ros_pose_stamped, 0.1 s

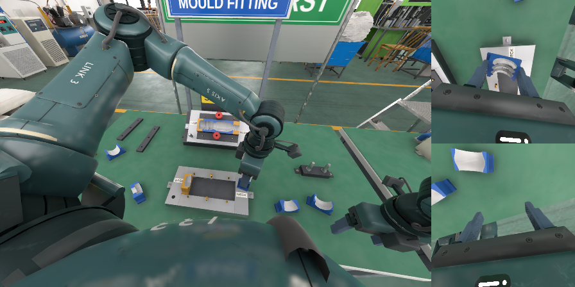R 330 -259 72, 0 1 -100, 16 -99 -1, 84. L 359 41 116, 1 4 -100, -100 0 0, 55. Base. Head 24 46. Camera 104 33 496, 64 28 -72, 40 -91 0
right_pose: {position: {x: 0.3304, y: -0.2586, z: 0.0722}, orientation: {x: -0.997, y: -0.079, z: 0.001, w: 0.004}}
right_gripper: {position: 0.0840}
left_pose: {position: {x: 0.3595, y: 0.0414, z: 0.1165}, orientation: {x: -0.705, y: 0.708, z: 0.012, w: 0.016}}
left_gripper: {position: 0.0552}
base: {forward: 0.0000, left: 0.0000, turn_left: 0.000}
head: {pan: 0.417, tilt: 0.798}

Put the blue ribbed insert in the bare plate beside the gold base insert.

right_pose: {position: {x: 0.3299, y: -0.2586, z: 0.0725}, orientation: {x: -0.997, y: -0.079, z: 0.000, w: 0.004}}
left_pose: {position: {x: 0.3590, y: 0.0413, z: 0.1172}, orientation: {x: -0.705, y: 0.708, z: 0.012, w: 0.016}}
left_gripper: {position: 0.0446}
base: {forward: -0.0087, left: 0.0207, turn_left: 0.109}
